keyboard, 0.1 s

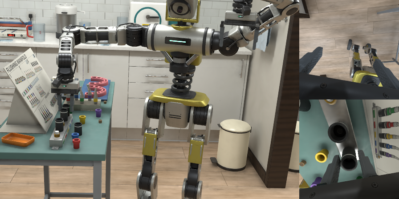R -331 561 1575, 0 100 0, -100 0 1, 38. L 341 236 1457, 0 100 0, -96 0 27, 110. Base. Camera 626, 1 30 95, 100 -5 0

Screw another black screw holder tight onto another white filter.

R> q13
